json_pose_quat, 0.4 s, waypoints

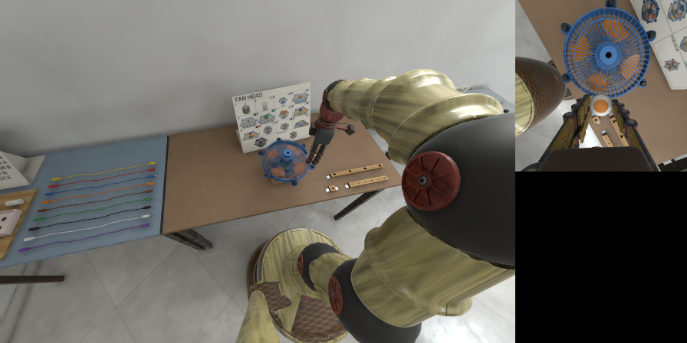R 431 -112 213, 0 -1 -100, 94 -34 1, 44. Base. Camera 41 180 792, 51 -8 -86, -15 -99 0
{"arm": {"position": [0.431, -0.112, 0.213], "rotation": [0.006, 0.819, 0.574, -0.003], "gripper": 0.044}, "base": [0.000, 0.000, 0.000]}

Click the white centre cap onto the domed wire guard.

{"arm": {"position": [0.479, -0.031, 0.229], "rotation": [0.001, 0.819, 0.574, 0.003], "gripper": 0.035}}
